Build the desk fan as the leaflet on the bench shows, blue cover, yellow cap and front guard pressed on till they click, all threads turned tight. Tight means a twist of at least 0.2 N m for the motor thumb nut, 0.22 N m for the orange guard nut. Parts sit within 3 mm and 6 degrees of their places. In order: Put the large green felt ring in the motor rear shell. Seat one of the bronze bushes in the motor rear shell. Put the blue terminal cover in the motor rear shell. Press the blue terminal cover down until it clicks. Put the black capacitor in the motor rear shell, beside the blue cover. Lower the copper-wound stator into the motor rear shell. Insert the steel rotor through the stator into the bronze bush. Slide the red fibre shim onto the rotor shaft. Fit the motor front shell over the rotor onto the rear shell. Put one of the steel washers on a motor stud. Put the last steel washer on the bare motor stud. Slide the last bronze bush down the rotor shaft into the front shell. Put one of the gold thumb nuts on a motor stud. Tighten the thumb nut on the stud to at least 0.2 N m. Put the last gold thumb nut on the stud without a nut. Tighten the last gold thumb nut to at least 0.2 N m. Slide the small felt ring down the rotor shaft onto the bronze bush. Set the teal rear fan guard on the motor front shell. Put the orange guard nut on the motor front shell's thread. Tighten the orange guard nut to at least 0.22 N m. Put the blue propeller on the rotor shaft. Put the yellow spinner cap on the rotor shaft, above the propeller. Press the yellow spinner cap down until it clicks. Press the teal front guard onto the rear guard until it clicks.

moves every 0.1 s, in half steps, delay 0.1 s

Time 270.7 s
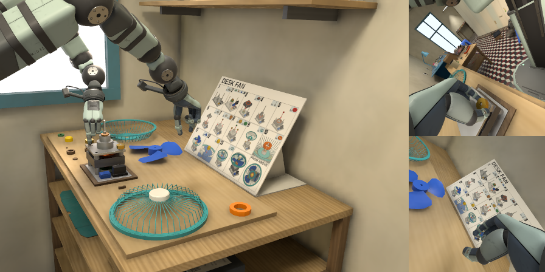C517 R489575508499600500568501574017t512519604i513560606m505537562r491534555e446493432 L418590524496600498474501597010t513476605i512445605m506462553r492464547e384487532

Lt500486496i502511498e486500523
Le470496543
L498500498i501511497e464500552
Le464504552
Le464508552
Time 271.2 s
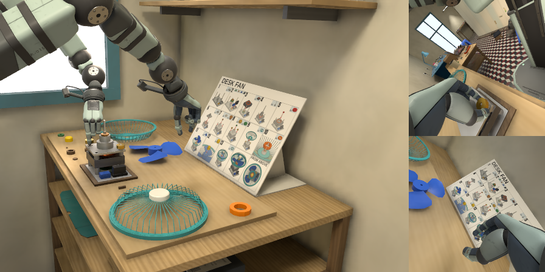C517 R489575507499600500567501574017t512519604i513560606m505537562r491534555e446493432 L418590524497600498474501597010t513476605i513445606m506462553r492464547e378486539

Le466514552
Le467518549
L498500498502478498500e460512545
L497500496505440495500
L497498496505412495500
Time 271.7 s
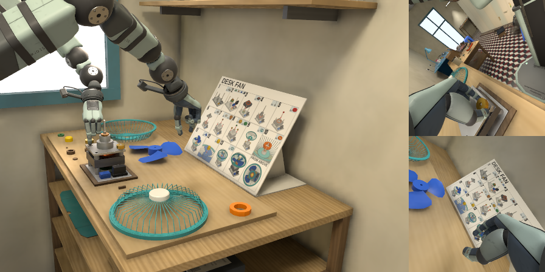C517 R489575508499600500568501574017t512519604i513560606m505537562r491534555e446493432 L418590524498600499463500593010t512476604i513445606m506462553r492464547e368489552

L498498498504402497500
L498500498502402500500t506486496
L497500496500402500500
L497498496500404500500t510487497
L498498498502410500500
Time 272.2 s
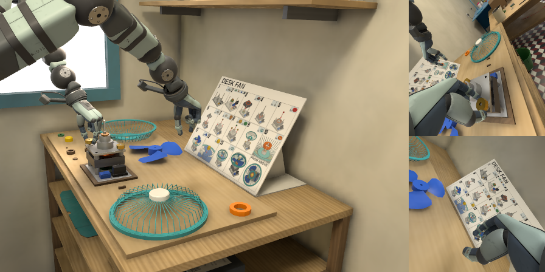C517 R489575508499600500568501574017t512519604i513560606m505537562r491534555e446493432 L418590524499600500405499531009t507475604i513445606m506462553r492464547e360483552

L498500500502416500500
L498500500500420500500
L497498495500422500500t510488497
L498498492500440500500t505494499i500505499e547494391
Lt499502500i500499500
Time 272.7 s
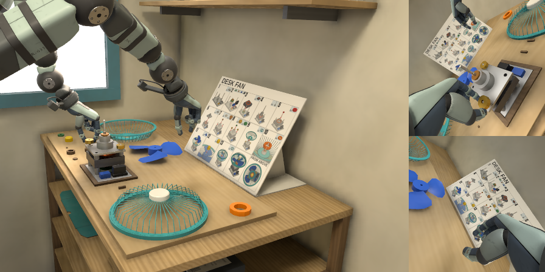C517 R489575508499600500567501574017t512519604i513560606m505537562r491534555e446493432 L417590526499600501408499460005t509472604i513447605m506462553r492464547e374475525

L502500489498474498500i500498500e518506476
L501500494498448500500t502503500i500499500e528514466
L501500494500424502500i501499500e535522460
L501500494500406500500t501502500i500498500e540532474
L499500496500394500500t501503500i500497500e542538485
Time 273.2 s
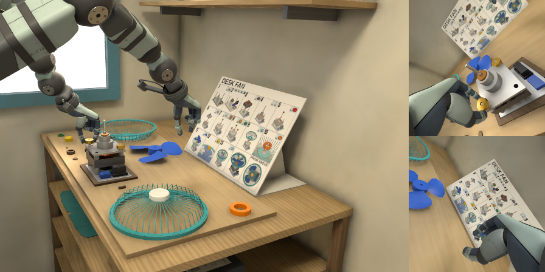C517 R489575507499600500568501574017t512519604i513560606m505537562r491534555e446493432 L417590524499600500436499423011t507476604i513443606m506462553r492464547e380477514

L498500498500388500500t502502500e542542496
L496500499500386500500i500499500e542548508
L496500501500386500500t502501501i500501500m500501504r500501504
L496498501500392500500t504500501i500502500m500501509r500502508
L496498499500426500500t504496501i500505500
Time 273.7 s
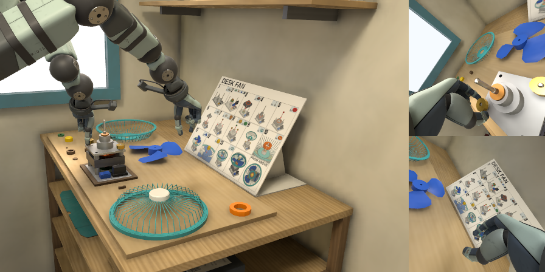C517 R489575507499600500568501574017t512519604i513560606m505537562r491534555e446493432 L417590524500600499532499405014t509479604i513442606m506463555r492465550e391488513

Lt503495500i500506500
L496500501500530500500t501499500i500502500
L496500501500582500500t501495498i501506498
L498500498500608500500t501489497i501510497m500500497r500500498e474468501
L498500500500612500500t501487496i502512496
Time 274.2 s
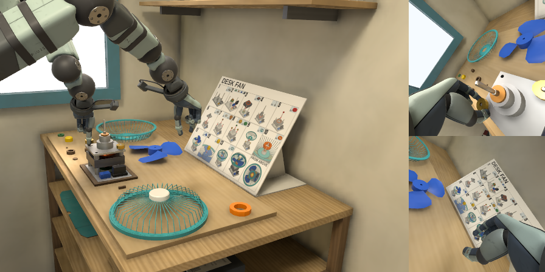C517 R489575507499600500568501574017t512519604i513560606m505537562r491534555e446493432 L417590524500600499518499402010t513477604i513445605m506463562r492466555e391488513

L498500500500612500500t500491498i502510497r500500497
L498498500500610500500t499495499i501506498m500500497
L498498500500602500500t499496499i501505499r500500498
L498500500498594498500m500500497r500500498
L498500500500578498500t499498499i500504499m500500499
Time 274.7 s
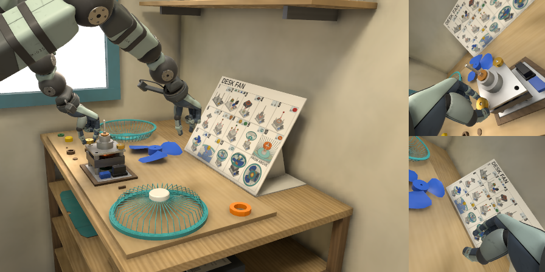C517 R489575507499600500567501574017t512519604i513560606m505537562r491534555e446493432 L417590524499600500428499431010t513476604i513444605m506463557r492466551e382481522

L498498500500546498500t500499500i500501500m500500501r500500501e466512576
L498498498500506500500t501500500i500499500
L500498498500464502500t500501500
L499498496502434502500i500499500
L499498496502414500500
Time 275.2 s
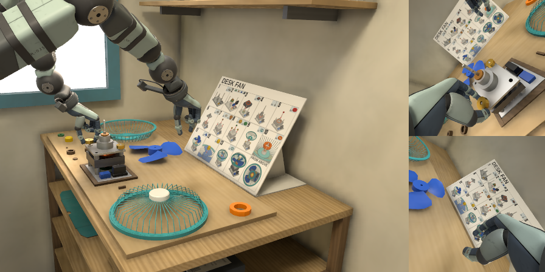C517 R489575508499600500568501574017t512519604i513560606m505537562r491534555e446493432 L417590524499600499421498438012t513478604i513443605m506463557r492466552e377481531

L500498498502400500500e542518424
L498500500500390500500
L498500500500388500500
L496498501500388500500t500501500m500500502r500500502
L496498501500388500500m500501503
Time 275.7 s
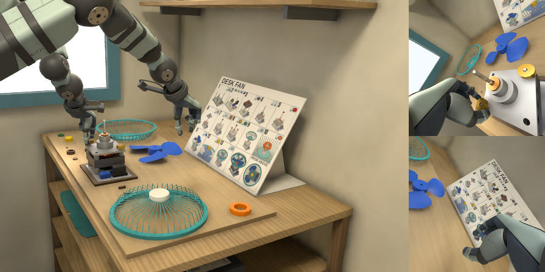C517 R489575507499600500568501574017t512519604i513560606m505537562r491534555e446493432 L417590524499600499504499400013t513478604i513442606m506463557r492466552e388485513

L496498501500410500500i500504500m499500505r500500503
L496498499500452500500i500506500
L496498499500506500500i500506500
L496500499500562500500t500498500i500504499
L496500499500600500500t500493499i501507498m500500498r500500499e479470496
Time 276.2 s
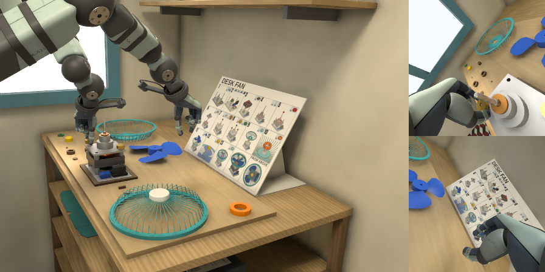C517 R489575507499600500567501574017t512519604i513560606m505537562r491534555e446493432 L417590524500600499544499410012t513479604i512445606m505463563r492466555e392490513

L498500498500612500500t501489498i502511496m500500497r500500497
L500500500500612500500t500489497i502512496
L498500500500612500500t500488497i502514496m500500497r500500498
L498500498500608498500r500500498
L498500498498596498500i502513496m500500497r500500498e458494594
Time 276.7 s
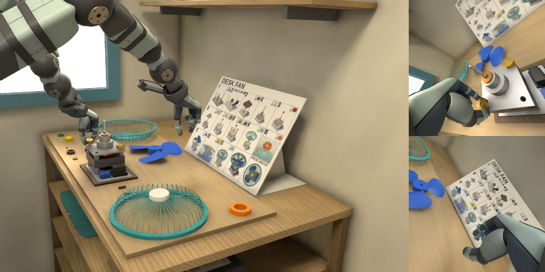C517 R489575507499600500568501574017t512519604i513560606m505537562r491534555e446493432 L417590524499600500447499415010t513477604i513446606m505463559r492466552e385482516

L498500498498586500500t500491498i502512497
L498500500500558500500t500496499i501505499m501500500r500500501
Lt500501500i500501500m500500502
L498500498500480500500i500499500
L499500496500444500500t500501500
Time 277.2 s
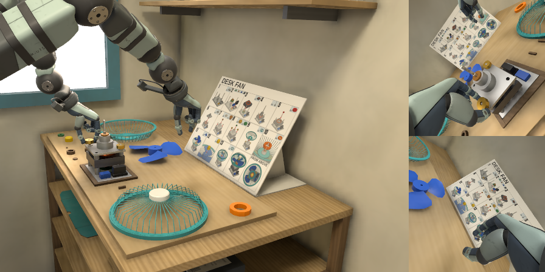C517 R489575508499600500568501574017t512519604i513560606m505537562r491534555e446493432 L417590524499600499413499451011t514478604i513444606m505463558r492466552e375481535

L499498496502422500500t500501500i500499500
L500498498502406500500t500502500
L498498500500394500500i500499499e539524439
L498498498500388500500t500501500
L496500501500388500500t500499500
